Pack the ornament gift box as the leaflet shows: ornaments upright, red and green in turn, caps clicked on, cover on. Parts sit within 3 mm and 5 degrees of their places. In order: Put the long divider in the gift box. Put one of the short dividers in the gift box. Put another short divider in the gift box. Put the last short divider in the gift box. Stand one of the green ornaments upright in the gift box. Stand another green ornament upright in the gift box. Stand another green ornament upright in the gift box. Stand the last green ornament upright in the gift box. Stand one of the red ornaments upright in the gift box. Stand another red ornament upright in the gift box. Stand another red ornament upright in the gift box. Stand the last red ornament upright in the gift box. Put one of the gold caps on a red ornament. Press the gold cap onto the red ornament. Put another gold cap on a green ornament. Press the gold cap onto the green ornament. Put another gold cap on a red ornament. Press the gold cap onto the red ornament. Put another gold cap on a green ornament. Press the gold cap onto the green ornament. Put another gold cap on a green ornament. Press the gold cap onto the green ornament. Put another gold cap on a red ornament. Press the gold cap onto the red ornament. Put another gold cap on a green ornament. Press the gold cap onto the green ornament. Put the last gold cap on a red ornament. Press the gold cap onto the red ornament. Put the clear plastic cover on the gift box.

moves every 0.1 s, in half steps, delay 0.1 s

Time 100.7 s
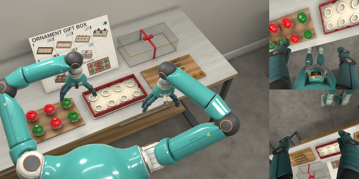C552 R543826482500600499401500485126t500425646i512574647m488574647e598783435 L452834501500600501599499515126t500575645i512426647m488426647e384797476

hold
B500499501
B501496502
B503492505
B504488507
B505484510
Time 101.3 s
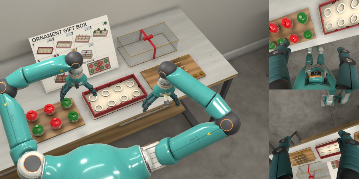C552 R544826483500600499401500484126t500425646i512574647m488574647e600783436 L452834502501600501599499516126t500575645i512426647m488426647e385797476

B506480512
B507477514
B508474516
B509471518
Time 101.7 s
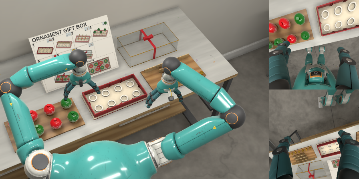C552 R549826490500600499402500480126t500425646i512574647m488574647e606783444 L456834504501600501598499519126t500575645i512426647m488426647e390797477

B510468519
B510466521
B511465522
B511464523
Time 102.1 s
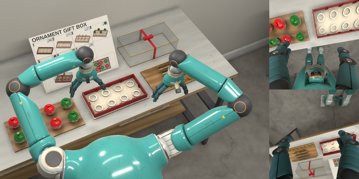C552 R557826501500600499403500474126t500425646i512574647m488574647e618783462 L464834510500600501597499526126t500575645i512426647m488426647e400797478

B512463523
B512462523
B512461523
B512462523
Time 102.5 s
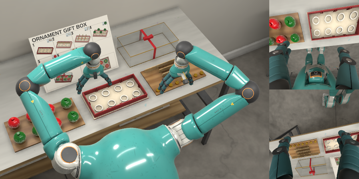C552 R564826514500600499405500467126t500425646i512574647m488574647e628783480 L471834517500600501595499532126t500575645i512426647m488426647e410797480

B512463523
B511464522
B511466521
B510468520
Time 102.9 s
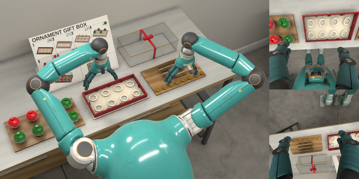C552 R570826526500600499408500462126t500425646i512574647m488574647e635783493 L477834523500600501592499538126t500575645i512426647m488426647e417797482

B509470519
B508473517
B508476515
B507479513
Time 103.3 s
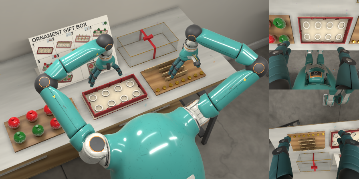C552 R575826539500600499410500456126t500425646i512574647m488574647e642783511 L482834529500600501590499544126t500575645i512426647m488426647e426797485

B505483510
B504486508
B503490506
B501494504
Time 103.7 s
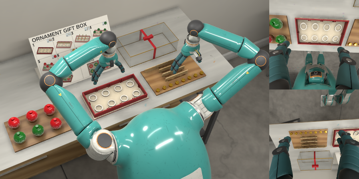C552 R577826545500600499412500453126t500425646i512574647m488574647e645783518 L485834533500600501589499547126t500575645i512426647m488426647e429797487

hold
hold
hold
hold
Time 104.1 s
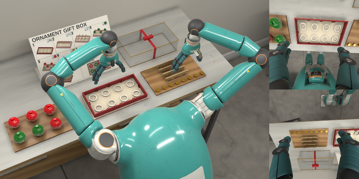C552 R578826545500600499412500453126t500425646i512574647m488574647e645783518 L485834533500600501588499547126t500575645i512426647m488426647e430797487

hold
hold
hold
E498496
E489480
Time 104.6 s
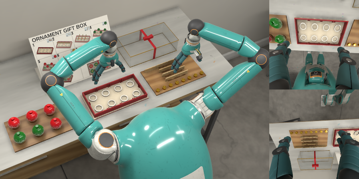C552 R578826545500600499412500453126t500425646i512574647m488574647e645783518 L485834533500600501588499547126t500575645i512426647m488426647e430797487

E476458
E469445
E473452
hold
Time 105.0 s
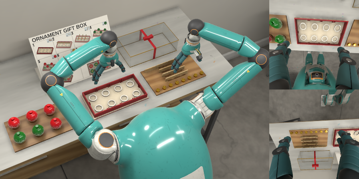C552 R578826545500600499412500453126t500425646i512574647m488574647e645783518 L485834533500600501588499547126t500575645i512426647m488426647e430797487

hold
hold
hold
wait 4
R501500503499504502500
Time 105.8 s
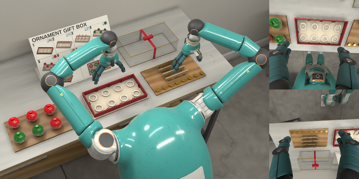C552 R578826545500600499412500453126t500425646i512574647m488574647e645783518 L485834533500600501588499547126t500575645i512426647m488426647e430797487

R502500508500508504500
R503500515500512504500
R505500521499516506500
R505500525499522511500e511522508
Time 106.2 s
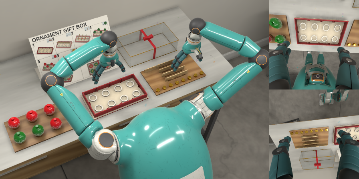C552 R578826548497600499408496461126t500425646i512574647m488574647e647785519 L485834533500600501588499547126t500575645i512426647m488426647e430797487

R505502528498526512500e513528514
R507504533496528512500e512528516
R504506539496532512500e510530519
R502510542493534512500e508532523
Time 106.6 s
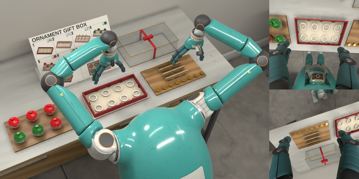C552 R579827555487599498403487482126t500425646i512574647m488574647e649791523 L485834533500600501588499547126t500575645i512426647m488426647e430797487

R501512544492536511500e506534526
R498516546492538511500e502534530
R493518546491538509500e498534533
R488518548489538508500e492530536
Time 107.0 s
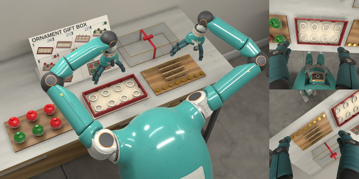C552 R578830565478598496403479510126t500425646i512574647m488574647e650798529 L485834533500600501588499547126t500575645i512426647m488426647e430797487

R483522548488538505500e486526538
R482522547489538503500
R478522545488538501500
R475520543490536497500e469512540
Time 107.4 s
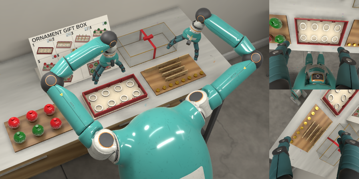C552 R574834575474596494411479539126t500425646i512574647m488574647e646803537 L485834533500600501588499547126t500575645i512426647m488426647e430797487

R473520542492534494500e469502536
R470516543495536493500e466494534
R472514539496534491500e465492531
R477512535497532489500e468490526
